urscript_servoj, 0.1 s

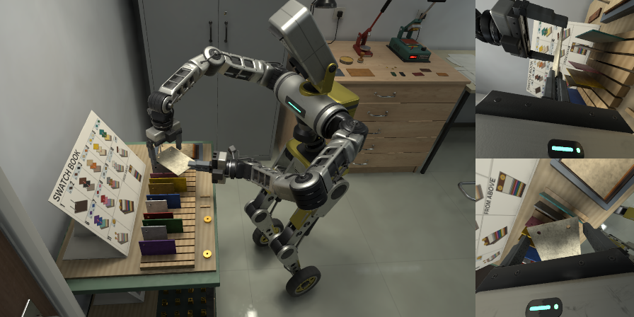R joints 112 10 -122 55 -56 82 -76, 570 -103 160, 0 0 -100, -93 -38 0, 104. L joints 90 29 -120 116 -31 -61 31, 510 -16 153, 84 -54 0, 0 0 -100, 2. Torso joints 394. Base. Camera 801 786 915, -39 -65 -65, -88 47 5
servoj([1.9534, 0.1792, -2.1237, 0.9600, -0.9851, 1.4302, -1.3296]) # right
rq_move(13) # right
servoj([1.5697, 0.5084, -2.0979, 2.0269, -0.5329, -1.0708, 0.5426]) # left
rq_move(251) # left
set_torso([0.394])
set_base([0.000, 0.000, 0.0000])

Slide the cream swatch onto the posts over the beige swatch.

servoj([1.9555, 0.1807, -2.1248, 0.9653, -0.9872, 1.4261, -1.3261]) # right
rq_move(81) # right
servoj([1.5692, 0.5085, -2.0978, 2.0270, -0.5339, -1.0713, 0.5430]) # left
rq_move(255) # left
set_base([0.000, 0.000, -0.0001])
